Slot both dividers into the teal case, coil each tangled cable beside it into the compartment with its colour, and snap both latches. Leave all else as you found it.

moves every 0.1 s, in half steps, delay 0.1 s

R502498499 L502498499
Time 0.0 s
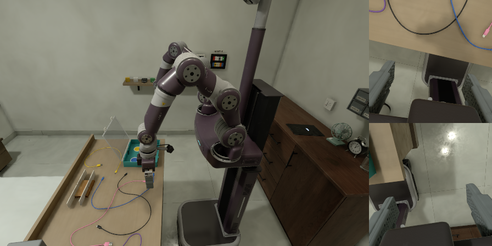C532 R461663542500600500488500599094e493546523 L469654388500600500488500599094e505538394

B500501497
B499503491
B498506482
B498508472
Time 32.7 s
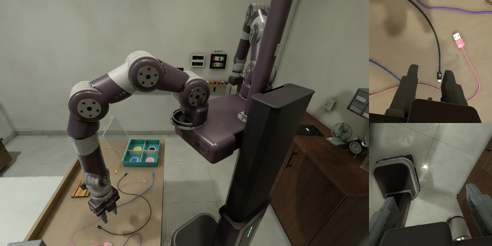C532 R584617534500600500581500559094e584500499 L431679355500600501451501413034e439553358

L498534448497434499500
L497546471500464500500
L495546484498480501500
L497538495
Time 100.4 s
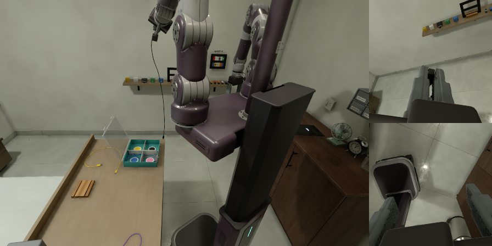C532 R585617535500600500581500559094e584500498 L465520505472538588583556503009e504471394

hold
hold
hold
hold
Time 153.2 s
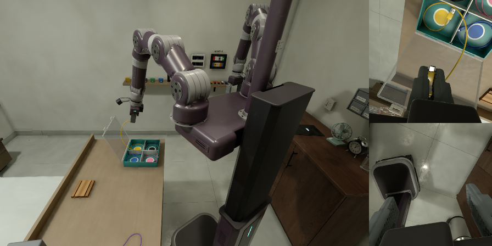C532 R584617535500600500580500559094e584500498 L428645485474595516497516401009e463528449

L526524508474600520500
L528526504473598518500
L529534502474596515500
L530544496474596515500
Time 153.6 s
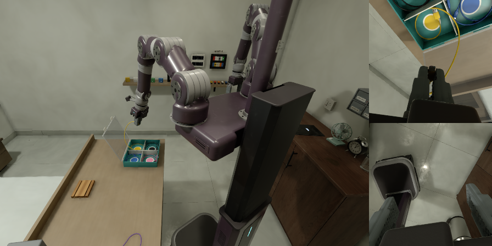C532 R585617534500600500581500559094e584500498 L433650487473595517435495424009e465532451

L531552494474596515500
L534554494474596515500
L538558501476598514500
L537562508478600513500
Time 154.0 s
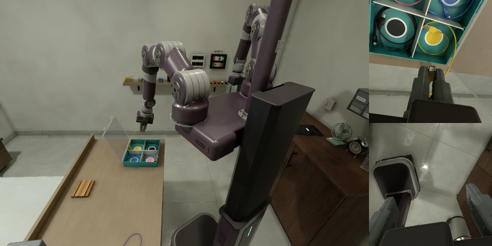C532 R585617535500600500581500559094e584500498 L440662487474595516403476491009e468541454

L532560511480600514500
L519552509482596517500
L492538498485588518500
L460522484485580518500
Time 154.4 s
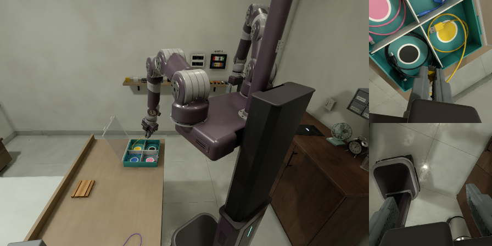C532 R585617535500600500581500559094e584500498 L446675489476595519428469562009e471553457

L442512472484572516500
L431508466485566518500
L429512458487556517500
L432514454487546514500
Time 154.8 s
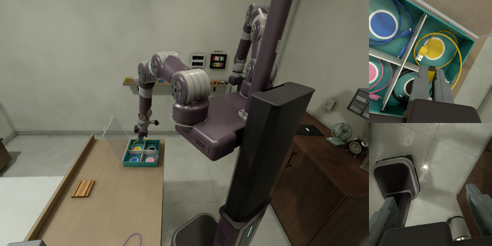C532 R585617535500600500581500559094e584500498 L432678483474594521475473593009e463558452

L440516456489540513500
L450518466492534514500
L476522495495528512500
L506524526500520507500
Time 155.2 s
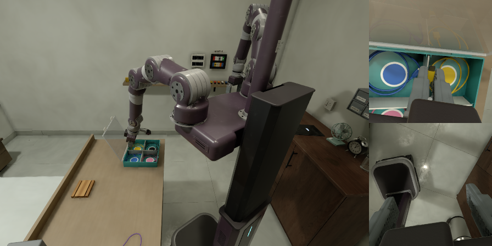C532 R584617534500600500581500559094e584500498 L420683476471593522509480598009e455565445

L522528542504516507500
L524532549506512506500
L512536544508508507500
L497538534511504507500
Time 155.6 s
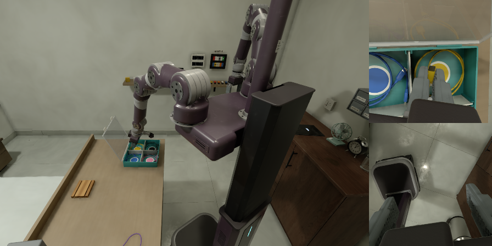C532 R585617535500600500581500559094e584500498 L424690485470591527518478596009e459572447

L495536519510502506500
L500530507508500502500
L501520502505500501500
L502512499
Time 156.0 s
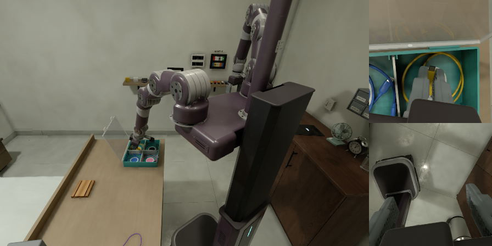C532 R584617535500600500581500559094e584500498 L423697489467589532521473594009e462584445

hold
hold
hold
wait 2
L501498495
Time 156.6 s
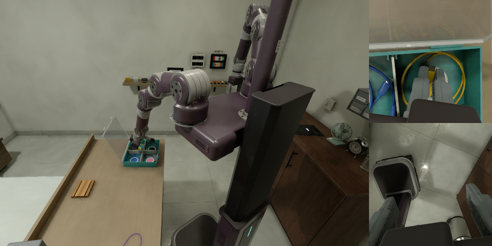C532 R585617535500600500581500559094e584500498 L423699489467588533521473594009e463586444

hold
hold
hold
L501498497500500500510
L501498497500500500509
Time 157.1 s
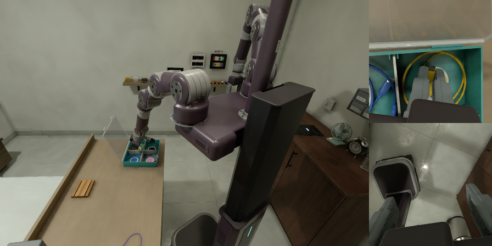C532 R585617535500600500581500559094e584500498 L423698488467588533521473594009e463586444

hold
hold
L501486497
L501464497496500498500
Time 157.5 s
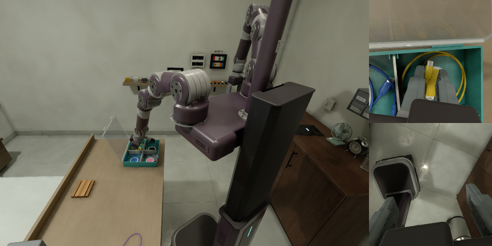C532 R585617535500600500581500559094e584500498 L423698488467588533521473594018e463585444

L501448497495498496500
L500442496497494495500
L500440493503472489500
L505440488512440481500
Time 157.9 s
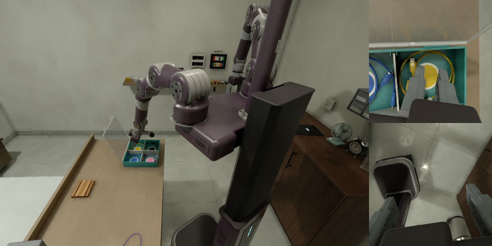C532 R585617535500600500581500559094e584500498 L423686488468590529510473596018e460571448

L507442484520416475500
L506444483522404474500
L505446481523400475500
L505448481524400477500
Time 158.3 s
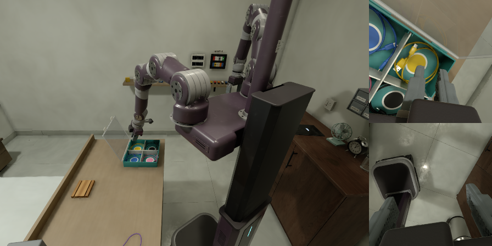C532 R585617535500600500581500559094e584500498 L425675486468592523452463580018e460560450

L506448483525398479500
L508450482525400479500
L508452482526400480500
L506458483526398480500
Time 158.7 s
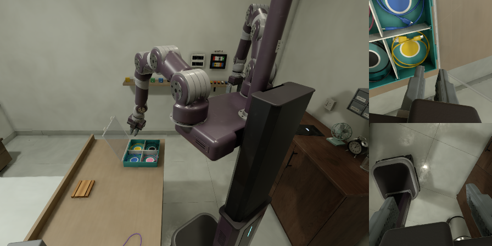C532 R585617535500600500581500559094e584500498 L426664483468593516407466515018e461548451

L506464483524400481500
L506470483524402481500
L509476483524400481500
L507480484524398481500
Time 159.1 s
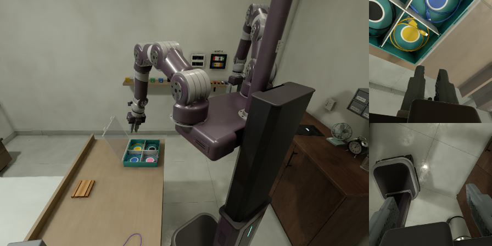C532 R585617535500600500581500559094e584500498 L427657480471595511421483441018e461539450

L506486483522400482500
L506488483522402482500
L507492484522400482500
L509496483520400483500
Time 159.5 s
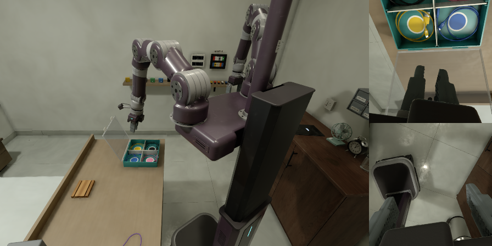C532 R585617535500600500581500559094e584500498 L428654477477597509485505401018e460535449

L509498483519402482500
L507498484519400482500
L507500484517400481500
L505498485517398481500
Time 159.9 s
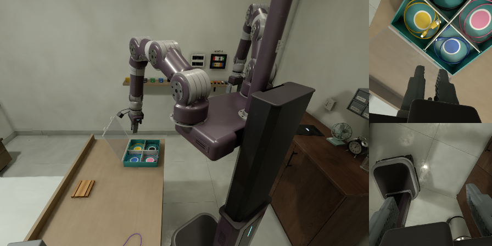C532 R585617535500600500581500559094e584500498 L430654474484598508558516421018e458534448

L507498484515406482500
L506500487512420484500
L506500490507446489500
L502498496502478496500
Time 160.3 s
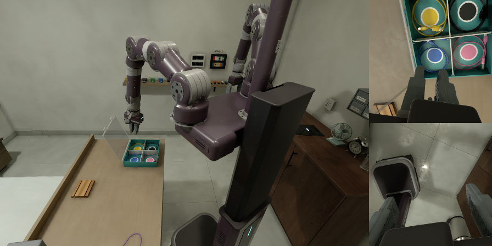C532 R585617535500600500581500559094e584500498 L431654472490599510596512476018e455533446

hold
L501498497500500500500
hold
hold
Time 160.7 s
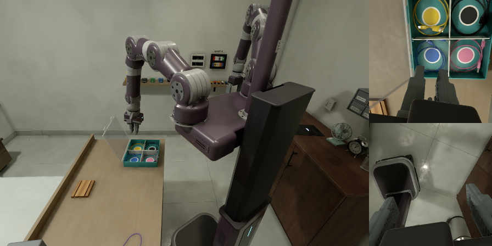C532 R585617535500600500581500559094e584500498 L431654471490599510598511482018e455533446

L482476501499498498482
L463454503499494498500
L441440506499492498500
L422438506499490498500
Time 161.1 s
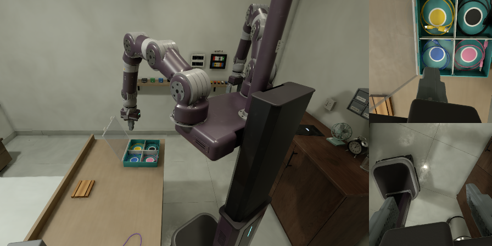C532 R585617535500600500581500559094e584500498 L426647472491599509598510484000e454529444

L405458504500486500500
L392480505501484502500
L388496503502484503500
L390504502503486505500
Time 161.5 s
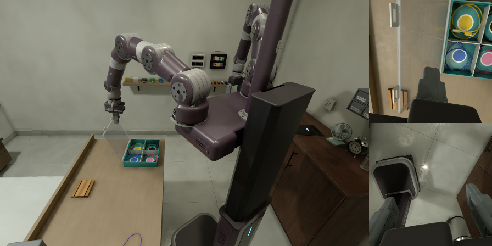C532 R585617535500600500581500559094e584500498 L404639473490599508599510495000e448530439

L397512502506488506500
L410522501506490506500
L455542498
L502560499
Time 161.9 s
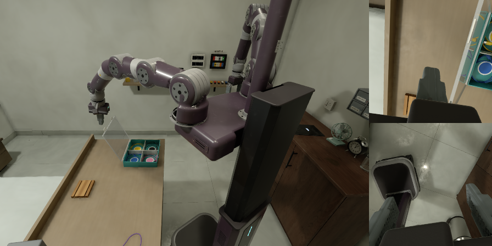C532 R584617534500600500581500559094e584500498 L383643474487599510599513504000e440548435

L526560501500502504500
L537546499
L547512501500502504500
L560484500499500505500
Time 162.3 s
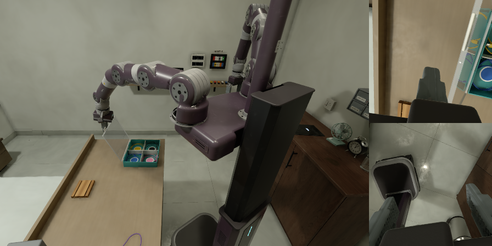C532 R584617535500600500581500559094e584500498 L389655474486598510599514503000e441556436

L579470496497498506500
L596468497495500507500
L606478499496500509500
L608492499496498509500
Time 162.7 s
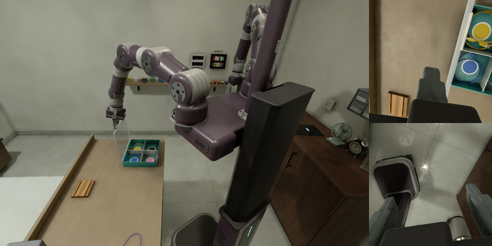C532 R585617534500600500581500559094e584500498 L409649474478597508598522503000e451536443

L610506498495498507500e562480535
L607520498496498509500
L600534497496498509500
L593542497496498509500
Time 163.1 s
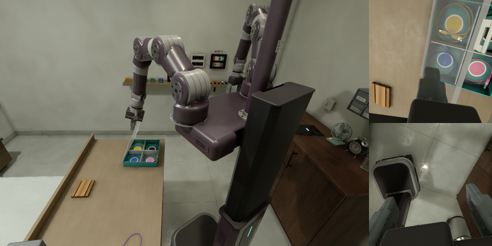C532 R585617535500600500581500559094e584500498 L433653476471596504596529503000e467535448

L580548495496498509500
L567550496496498509500
L553548495497500506500
L542546496499500505500
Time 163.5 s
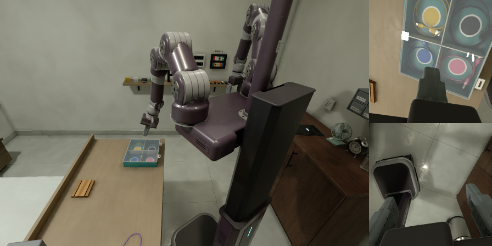C532 R585617535500600500581500559094e584500498 L447662476465594501594535503000e477543450

L533544497499500505500
L526540497
L521536497499500503500
L517532497500498504500
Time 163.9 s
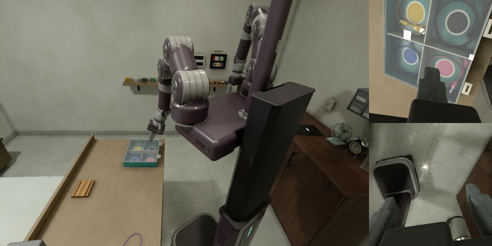C532 R585617535500600500581500559094e584500498 L453672476462592500592538502000e484553452

L515530498
L512528497499500503500
L510526497
L508524498
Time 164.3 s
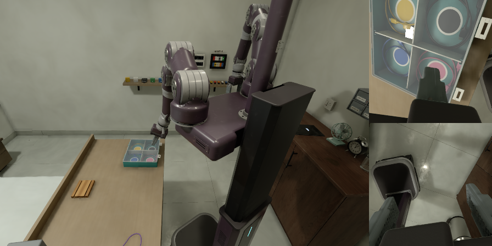C532 R585617535500600500581500559094e584500498 L457679476459591499591541503000e488561452

L507524496
L505522497
L503520498
L503518498
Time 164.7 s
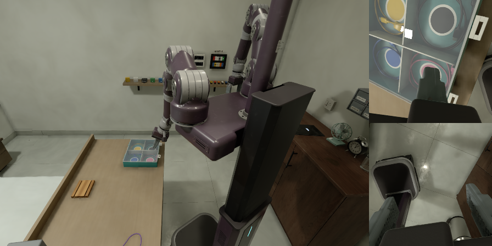C532 R585617535500600500581500559094e584500498 L458685476459591499591541503000e489568452

L503518498
L503518498
L503518498
L502512496
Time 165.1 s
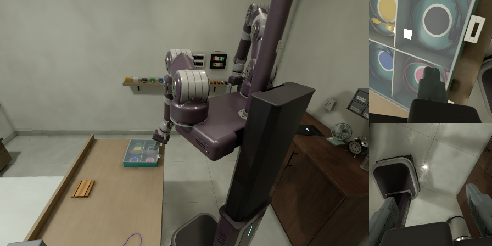C532 R585617535500600500581500559094e584500498 L459690476459591499591541503000e490572452

L506482499
L512456497
L510466497
L503486498
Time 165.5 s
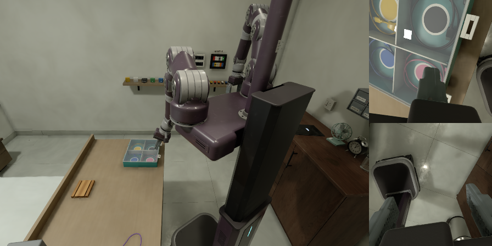C532 R585617535500600500581500559094e584500498 L461685476459591499591541503000e491568452

hold
hold
hold
hold
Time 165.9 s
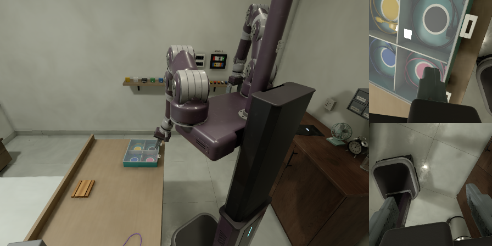C532 R585617535500600500581500559094e584500498 L461684476459591499591541503000e491567453

L501500481500500500540
L500502465500500500540
L501504453500500500540
L499504450500500500520e496496481
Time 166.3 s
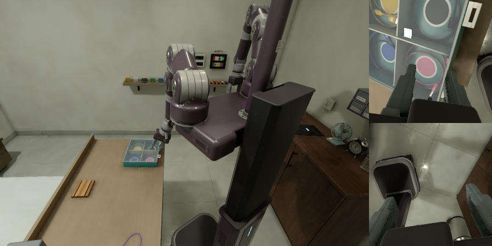C532 R585617535500600500581500559094e584500498 L461685472459591499591541503052e491566451

L498502457
L500502468
L501502481
hold
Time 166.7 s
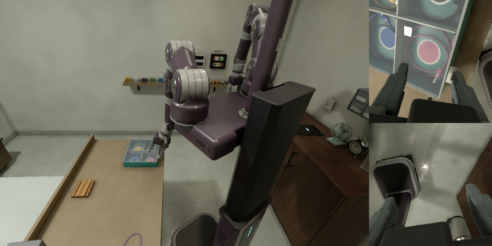C532 R585617535500600500581500559094e584500498 L461686464459591499591541503060e490566447

hold
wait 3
L496498498
hold
hold
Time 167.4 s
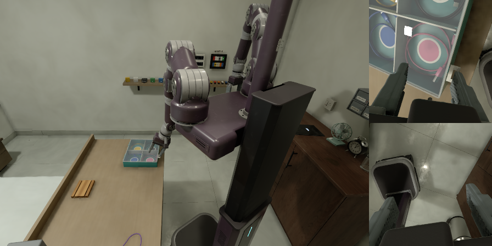C532 R585617535500600500581500559094e584500498 L461686463459591499591541503060e490566446

hold
L499510498
L499522498
L499526498
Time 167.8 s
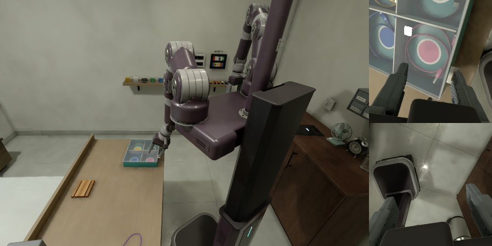C532 R585617535500600500581500559094e584500498 L461687463459591498591541503060e490567446

L499524498
L501522497
L502520496
L502518499
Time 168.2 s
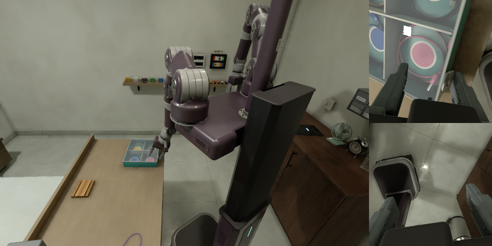C532 R585617535500600500581500559094e584500498 L461693463459591498591541503060e490573446

L502516499
L502512496
L502512496501500497500
hold
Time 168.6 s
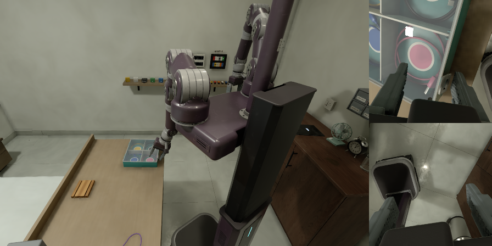C532 R585617534500600500581500559094e584500498 L461694464457590499590543503061e491576446

hold
L498510497500500493481
L495510496
hold
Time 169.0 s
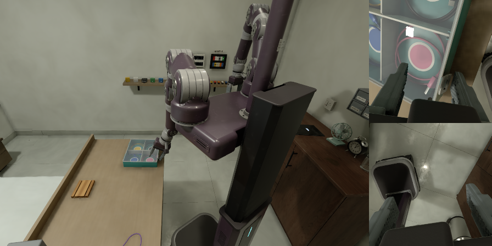C532 R585617534500600500581500559094e584500499 L461694464457590499590543503060e491576446

L495512496
hold
hold
hold
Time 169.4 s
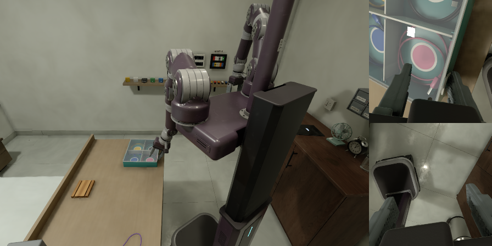C532 R585617534500600500581500559094e584500498 L460694464456590499590544503049e491576446

hold
hold
hold
hold
L500516496499500491504
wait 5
L504492495499500491511
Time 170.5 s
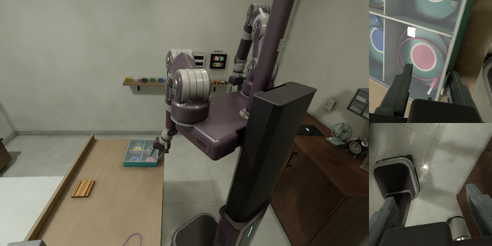C532 R585617534500600500581500559094e584500498 L460694464456590499590544503048e491576446

L507470496
L505454509
L505452525
L504466558
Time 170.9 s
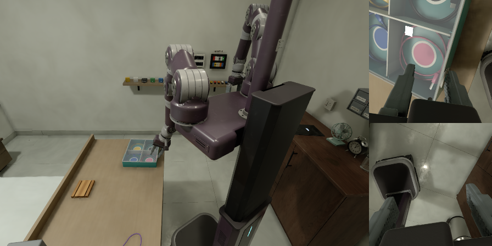C532 R584617535500600500581500559094e584500498 L461688465459591498591542503042e491569447

L498486587
L494496601
L494498596
L495502575
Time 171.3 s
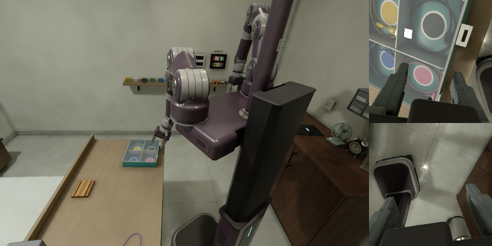C532 R585617535500600500581500559094e584500498 L461684482459591498591541503059e491568456

L497506543
L498504520
hold
hold
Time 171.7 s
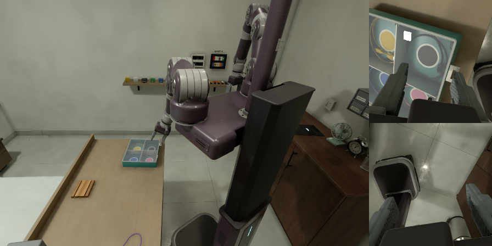C532 R585617535500600500581500559094e584499498 L460685493459591498591541503059e491573459

hold
hold
hold
L498510497503502501500
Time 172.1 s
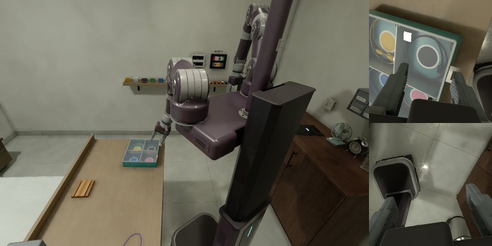C532 R585617535500600500581500559094e584499498 L460685494459591498591541503059e491573459

L496522498
L496526498
L498524497
L500524496
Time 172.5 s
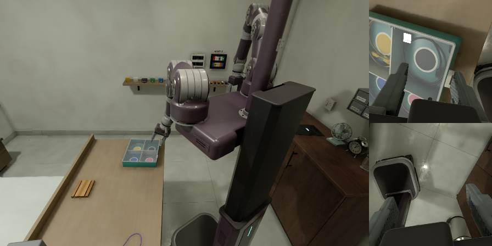C532 R585617535500600500581500559094e584499498 L459690494459591499591541503059e491579458

L502522496
L503520498
L502516499
L501512497
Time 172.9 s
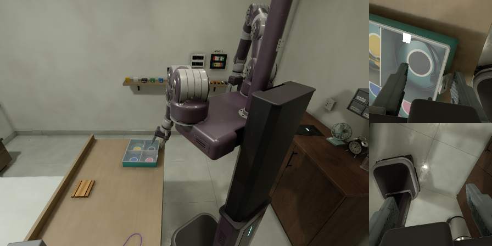C532 R585617535500600500581500559094e584499498 L459694493458591499591542503060e492584457

L501512497501502497500
hold
hold
L498510497501502495482
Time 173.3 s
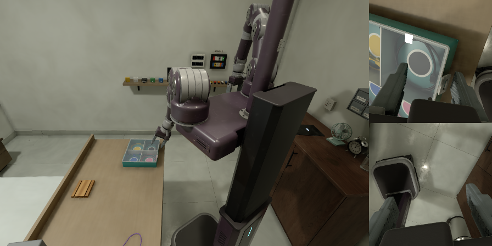C532 R585617534500600500581500559094e584500499 L459694494457590499590543503060e492585456

L495510499
L496512498
hold
hold
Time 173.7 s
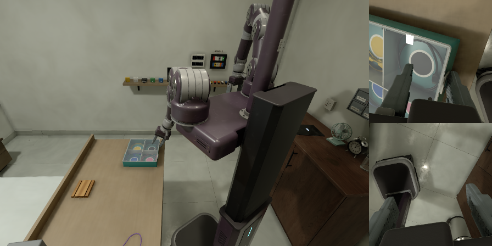C532 R585617534500600500581500559094e584500498 L459694494457590500590543502047e492584456

hold
L498516492499500494505
hold
hold
